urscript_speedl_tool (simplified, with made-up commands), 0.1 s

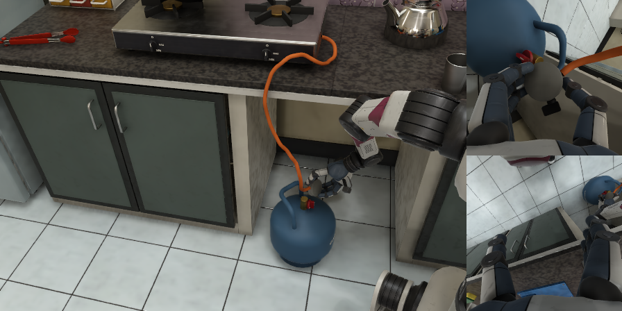R 634 594 789, 0 100 0, -81 0 58, 126, tips 0 -75 145, 23 74 147, 0 74 147, -23 74 147. L 236 1168 1125, -70 71 6, -72 -69 -6, 58, tips 0 37 145, 23 -25 146, 0 -38 147, -23 -31 146. Camera 1527, -4 66 75, 100 6 0

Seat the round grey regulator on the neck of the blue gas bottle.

right: speedl(in_tool([0.000, 0.001, 0.000, 0.00, 0.00, 0.00]), a=5)
right: rq_move(0)
right: set_thumb([0.000, 0.000, 0.000])
right: set_index([0.000, 0.000, 0.000])
right: set_middle([0.000, 0.000, 0.000])
right: set_ring([0.000, 0.000, 0.000])
left: speedl(in_tool([0.008, 0.020, -0.002, -0.12, 0.18, 0.64]), a=5)
left: rq_move(169)
left: set_thumb([0.000, 0.000, 0.000])
left: set_index([0.000, 0.000, 0.000])
left: set_middle([0.000, 0.000, 0.000])
left: set_ring([0.000, 0.000, 0.000])
